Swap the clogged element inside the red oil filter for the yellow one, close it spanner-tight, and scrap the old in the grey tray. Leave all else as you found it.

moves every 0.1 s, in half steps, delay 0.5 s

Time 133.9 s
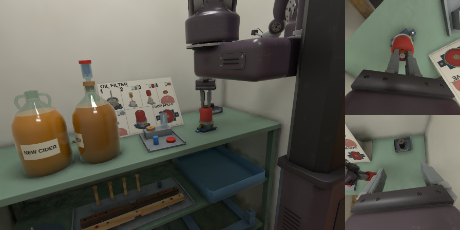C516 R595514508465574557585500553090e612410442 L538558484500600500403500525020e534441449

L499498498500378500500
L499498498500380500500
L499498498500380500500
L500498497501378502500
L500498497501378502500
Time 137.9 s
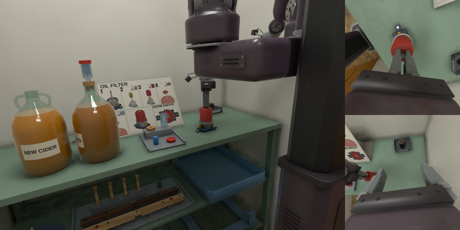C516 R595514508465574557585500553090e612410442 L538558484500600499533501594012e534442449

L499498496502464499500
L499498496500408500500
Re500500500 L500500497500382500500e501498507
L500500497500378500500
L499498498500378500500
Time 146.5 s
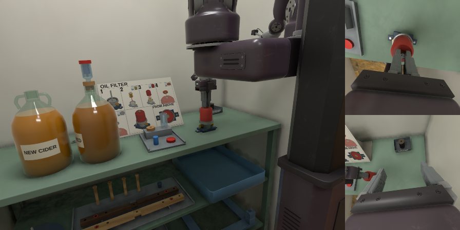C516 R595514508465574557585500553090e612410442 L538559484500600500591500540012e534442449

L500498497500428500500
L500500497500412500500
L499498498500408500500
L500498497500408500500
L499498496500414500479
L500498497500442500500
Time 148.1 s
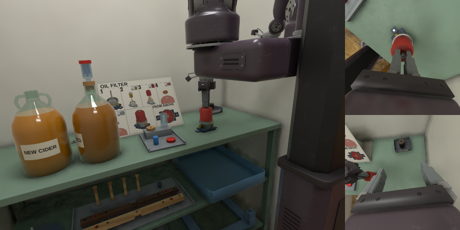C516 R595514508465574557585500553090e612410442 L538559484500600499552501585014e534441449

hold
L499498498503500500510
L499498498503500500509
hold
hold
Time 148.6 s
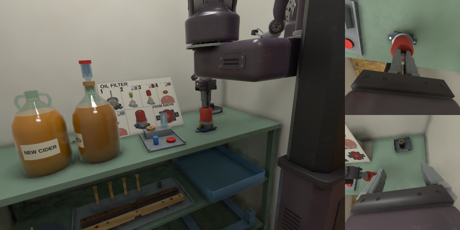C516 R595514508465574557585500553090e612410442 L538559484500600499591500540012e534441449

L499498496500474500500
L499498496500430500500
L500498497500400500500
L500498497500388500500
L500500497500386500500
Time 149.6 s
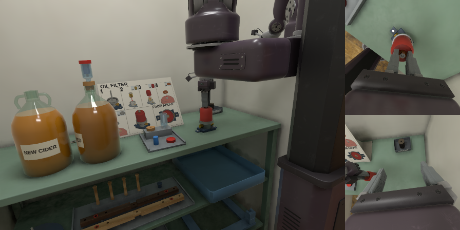C516 R595514508465574557585500553090e612410442 L538558484500600500540500592021e534441449

L499498498500388500500
L499498498500388500500
L500500497500386500500
L500500497500386500500
L499498498500388500500
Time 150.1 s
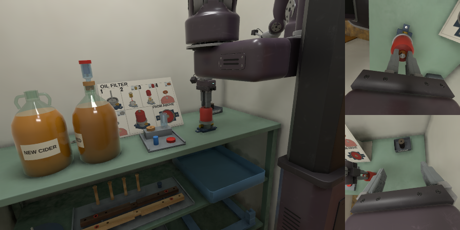C516 R595514508465574557585500553090e612410442 L538559484500600500441500581021e534441449

L499498498500388500500
L499498498502388499500
L499498496503388500500
L499498496500386500500
L500498497500388500500
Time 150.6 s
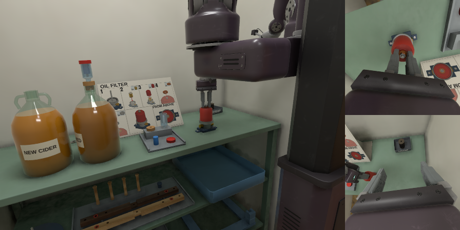C516 R595514508465574557585500553090e612410442 L538559484500600500401500490021e534442449

L499498498500410500479
L499498498500452500500
L500498497500508500500
L500498497500566500500
L500498497500602500500
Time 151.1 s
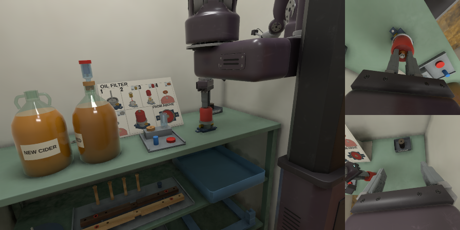C516 R595514508465574557585500553090e612410442 L538559484500600500468500405021e534441449

L499498498502614499500
L499498498502614499500
L499498498500614500500
L499498498500614500500
L500498497500614500500
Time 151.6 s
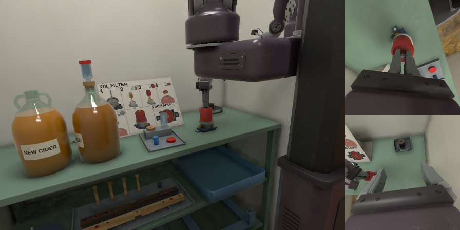C516 R595514508465574557585500553090e612410442 L538559484500600500458500409014e534442449

L499498496500614500500
L499498496500614500500
L499500498500614500500
L499500498500612500500
L499500498500612500500
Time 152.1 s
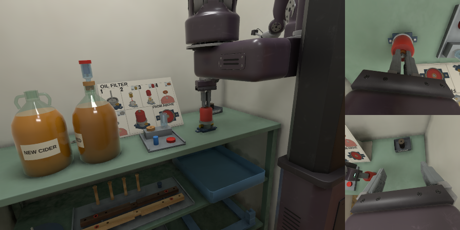C516 R595514508465574557585500553090e612410442 L538559485501600500400501491014e533442449

L497500497501614502500
L499500498503616500500
L500500497502614499500
L500500497500612500500
L499500498500612500500
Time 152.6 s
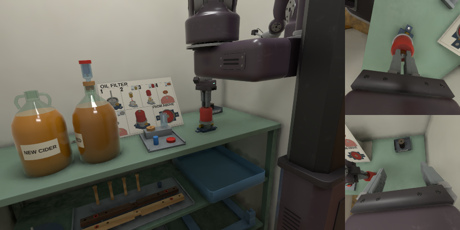C516 R595514508465574557585500553090e612410442 L538559484500600499451501587014e533442449

L499500498500614500500
L500500497500616500500
L500500497500590500500
L500500497500544500500
hold
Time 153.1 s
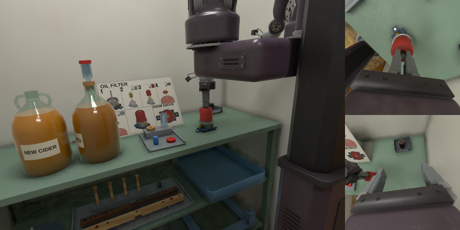C516 R595514508465574557585500553090e612410442 L538559484500600500542500591014e534442449

hold
L500500497502498499510
L500500497502498499508
hold
hold
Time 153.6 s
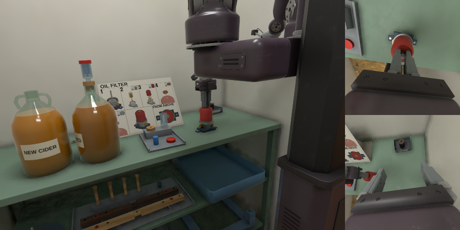C516 R595514508465574557585500553090e612410442 L538559485500600500592501540013e534442449

L500500497500492500500
L499498496500454500500
Re500500500 L499498496500412500500e501496507
L499498498500390500500
L499498498500386500500
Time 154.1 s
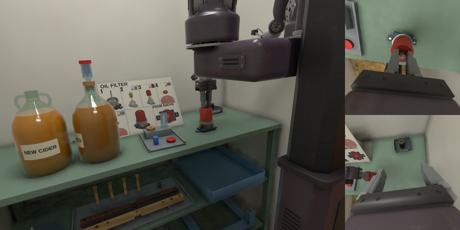C516 R595514508465574557585500553090e612410442 L538559485500600500591500540021e534442449

L499498498500386500500
L499498498500388500500
L499498498500388500500
L500498497500386500500
L500498497500386500500
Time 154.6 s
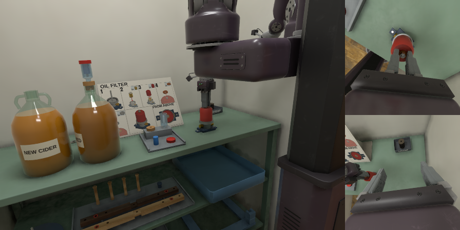C516 R595514508465574557585500553090e612410442 L538559484500600500549500587021e534441450

L500498497500388500500
L499498498500388500500
L499498498500388500500
L499498496500388500500
L499498496500388500500
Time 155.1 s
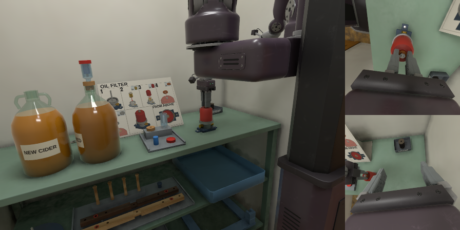C516 R595514508465574557585500553090e612410442 L538559484500600500450500586021e534441449

L500498497500388500500
L499500498500388500500
L499500498500388500500
L499498498500386500500
L500498497500386500500
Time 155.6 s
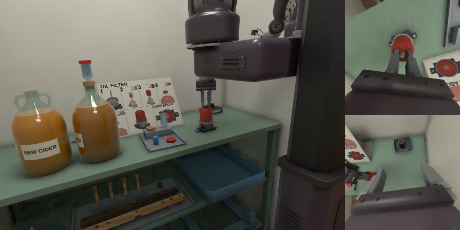C516 R595514508465574557585500553090e612410442 L538558484500600500400500500021e534441449

L499498496500394500479
L500498497501430502500
L499498498501478502500
L499498498500540500500
L500498497502588499500
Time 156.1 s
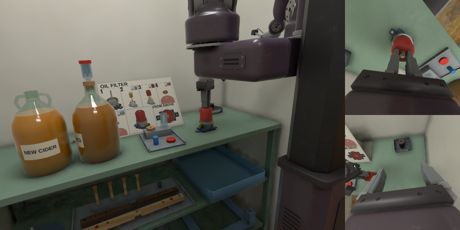C516 R595514508465574557585500553090e612410442 L538559485500600500449500414021e534441449

L500498497502610499500
L499498498500614500500
L499498498498614501500
L500498497500614500500
L500498497500614500500
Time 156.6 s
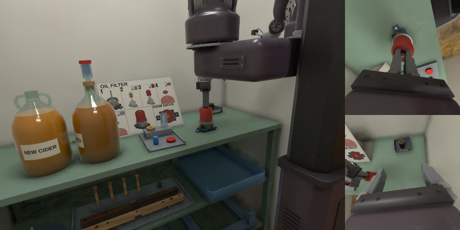C516 R595514508465574557585500553090e612410442 L538559484500600500467500406013e534441449

L500498497500614500500
L500500497500614500500
L499500498500614500500
L499500496500614500500
L499500496500614500500
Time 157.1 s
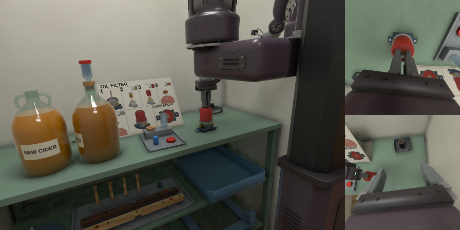C516 R595514508465574557585500553090e612410442 L538559484500600500400500491014e534441449

L497498497500614500500
L499498498500616500500
L499498498500614500500
L500500497500614500500
L500500497502614499500
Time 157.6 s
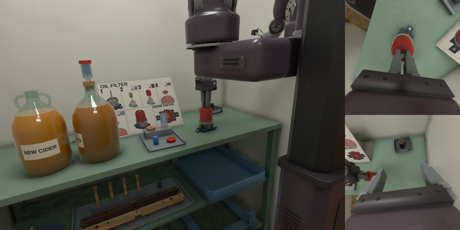C516 R595514508465574557585500553090e612410442 L538559484500600500442500581014e534441449

L500500497502614499500
L500500497500616500500
L500500497500608500500
L500500497500568500500
hold
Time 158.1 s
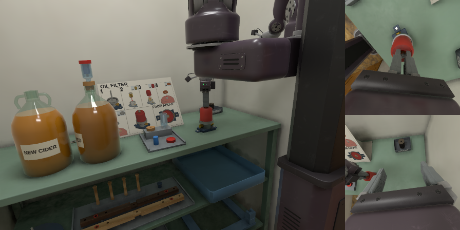C516 R595514508465574557585500553090e612410442 L538559484500600500542500591014e534442449

L499500498502504499500
hold
hold
L500500497500498500513
hold
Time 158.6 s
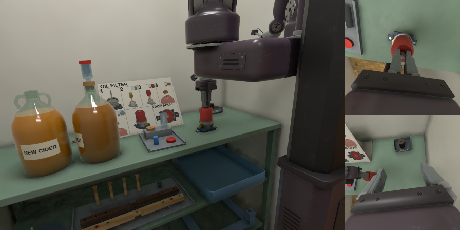C516 R595514508465574557585500553090e612410442 L538559484500600500591501541013e534442449

hold
L499498498
L499494498
L496476498501500502500
L490458504505498503500
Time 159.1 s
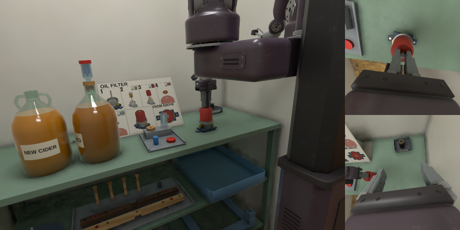C516 R595514508465574557585500553090e612410442 L538559484500600500592500540026e534442449

L466452519518496511500
L439458537530494519500
L424464550542492524500
L417470554548490524500
L413472558552490526500
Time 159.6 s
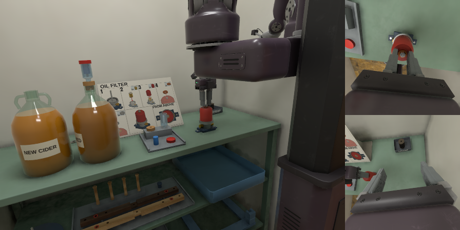C516 R595514508465574557585500553090e612410442 L538556485499600501591500540026e534440449

L411470559553490528500
L423470549547492523500
L442476534536494517500
L467484521521496511500
L488492508511498506500
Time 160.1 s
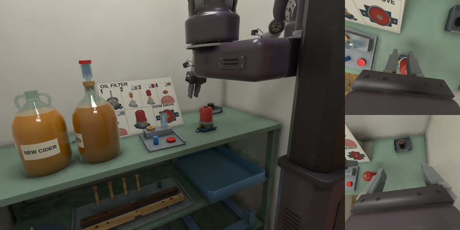C516 R595514508465574557585500553090e612410442 L518546498478591536588502548026e528437437

hold
hold
L500498497500500500500
B499502498
B496507493
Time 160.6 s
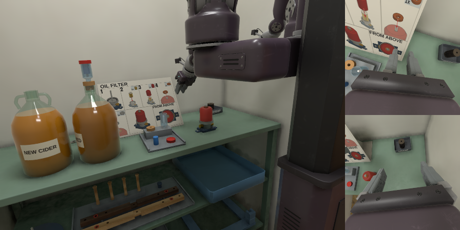C516 R595514508465574557585500553090e612410442 L505541507465575557585500553026e525447426

B492513486
B488519480
B485525474
B481531468
B478537462
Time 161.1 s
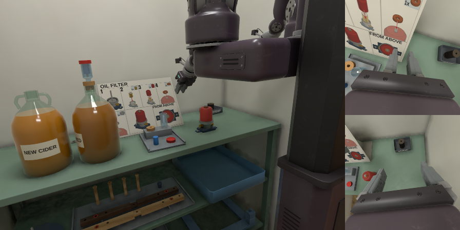C516 R596514507465574557586500552090e612410441 L506541507465574557585500552026e525448425

B476543456
B474547452
B471551447
B469555444
B467559440
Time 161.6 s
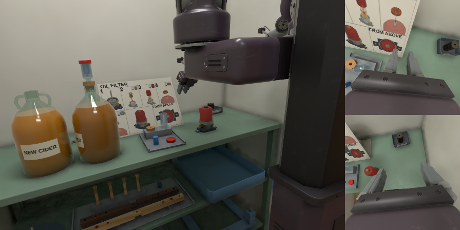C516 R599514490471574561590500543090e608410422 L509541499471574560590500543026e520448416

B466561438
B465563436
B464564435
B464565434
B465564435
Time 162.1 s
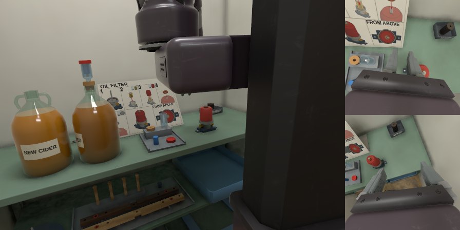C516 R599514458484574565597500524090e595410390 L513541484484574565597500524026e507448401

B465563435
B465562436
B467560439
B468558442
B469554445
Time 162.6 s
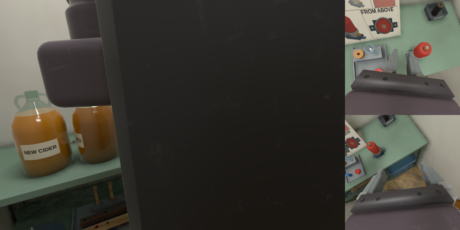C516 R593513423498574567600500503090e577410361 L514541467498574567600500503026e493448389

B471550449
B474545453
B477540458
B480535464
B483530470
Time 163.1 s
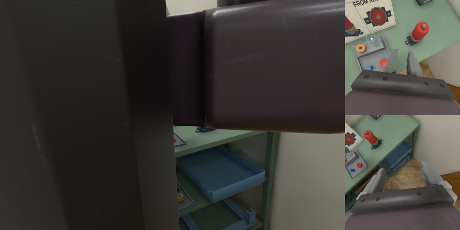C516 R576513386515574566598500478090e542410328 L511541448515574565598500478026e469448377

B486524475
B489517481
B493511488
hold
hold
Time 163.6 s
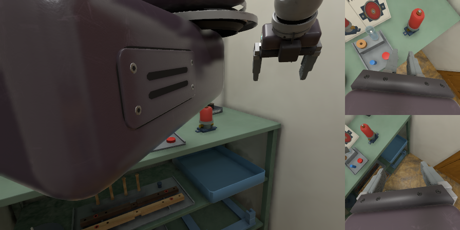C516 R562513367524574563593500464090e520410314 L507541438524574563593500464026e455448373

hold
L490496519492488491506
L473492539486472481500e495488528
L459488562478456472500
L451488578471444464500
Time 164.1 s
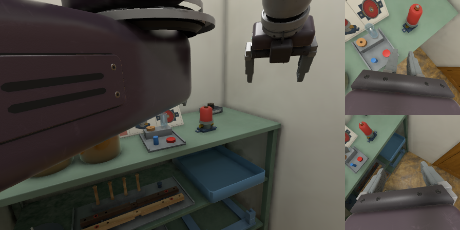C516 R558513362527574562592500460090e514410311 L506541435527574561592500460026e451448372

L443486584467436460500
L439484588466430461500
L433482585466426461500
L429482580469424461500
Re499500498 L430480575471424464500e482464577
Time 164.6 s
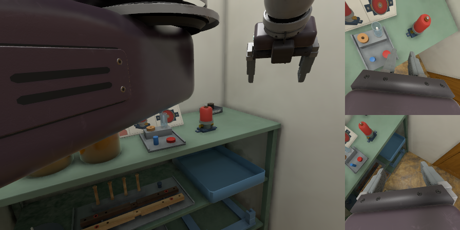C516 R559514362527574562592500460090e515410311 L499539447524579557597477490032e450444381

Re499500498 L429480570471422467500e474474568
L425478563472420468500
L421476559474416467500
L414478551474414467500
L411478544475414469500
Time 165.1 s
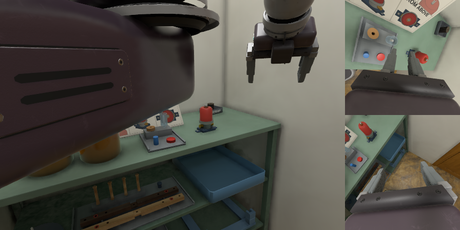C516 R559514362527574562592500460090e514410311 L483536467520586547571454554032e447436399

L404478533475414471500
L400478526476412473500
L397480513478412474500
L394480503480412477500
L390484493482412479500
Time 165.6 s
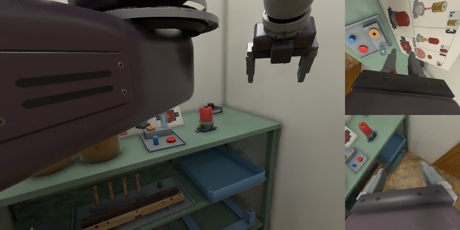C516 R559513362527574562592500460090e514410311 L460532484515592536490466593032e434433413

L389488486482412479500
L392496480480412480500
L394506476481410482500
L397516473481410485500
L400522471481408485500
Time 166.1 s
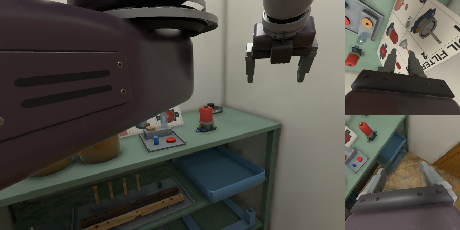C516 R558513362527574562592500460090e514410311 L432527487512595528419494558032e419430416

L403530468483408486500
L406536465482408489500
L410542464484408490500
L413550462483406493500
L415556457485406495500
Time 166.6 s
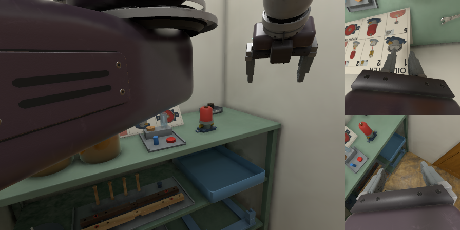C516 R558513362527574562592500460090e514410311 L406529482510597520402512486032e407430415

L418560458486408496500
L422566457489410499500
L425568457489410502500
L431568457489416502500
L438566459491422502500
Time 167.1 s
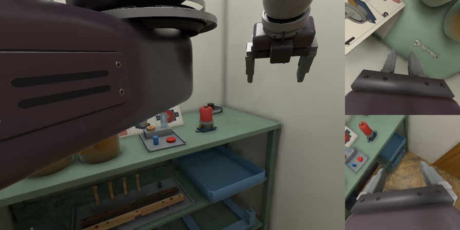C516 R558513363527574562592500460090e514410311 L380542472506599510457512411032e391438416

L453554467494438502500
L468536475495456504500
L483518486498476504500
hold
hold
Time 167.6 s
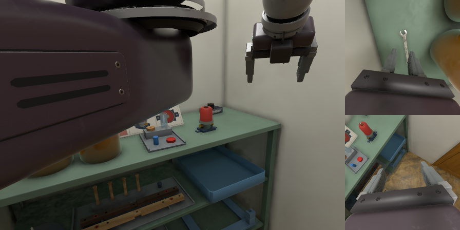C516 R558513363527574562592500460090e514410311 L360560461502600502534501406032e379453416

hold
hold
hold
hold
L503496497
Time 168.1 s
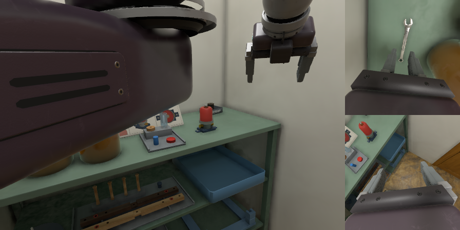C516 R558513362527574562592500460090e514410311 L355566458500600500554500416032e377457416

L505496496
hold
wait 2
L491516489
L479534479
L468552470
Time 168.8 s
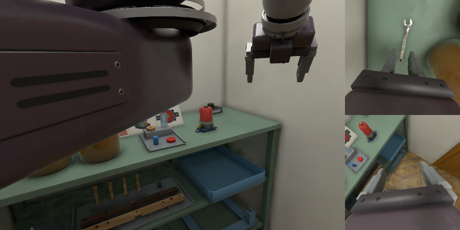C516 R558513363527574562592500460090e514410311 L356566458500600500553500415032e377457416

L463562466
L467564468
L475560474
L487548485501498502500
L495536491
L500520497
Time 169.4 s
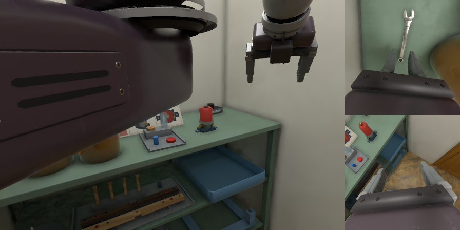C516 R558513363527574562592500460090e514410311 L350576453500600500553500415032e372466414

L502512499
L500506500
L500506497
L499504498
L502504499
